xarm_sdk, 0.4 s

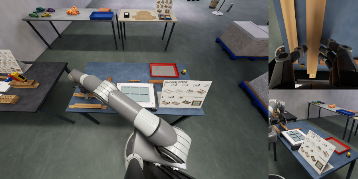R 369 690 889, 0 0 -100, 98 18 0, 39, tips 0 -32 175, 30 30 178, 0 30 178, -30 30 178. Base. Head 11 57. Camera 9 171 1680, 53 10 -84, 19 -98 0
arm.set_servo_cartesian([369.0, 690.0, 888.7, -180.0, -0.3, 100.2])
arm.set_gripper_position(215)
arm.move_thumb(0.0, -32.0, 175.0)
arm.move_index(30.3, 29.9, 177.8)
arm.move_middle(0.0, 29.8, 178.0)
arm.move_ring(-30.3, 29.8, 177.8)
base.move(0.0, 0.0, 0.0)
head.move(11.1, 57.0)

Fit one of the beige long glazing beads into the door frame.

arm.set_servo_cartesian([367.9, 641.8, 939.9, -180.1, -0.2, 118.8])
arm.set_gripper_position(131)
arm.move_thumb(0.0, 1.1, 161.4)
arm.move_index(30.3, 11.7, 172.7)
arm.move_middle(0.0, 11.6, 172.9)
arm.move_ring(-30.3, 11.5, 172.6)
head.move(11.1, 57.1)
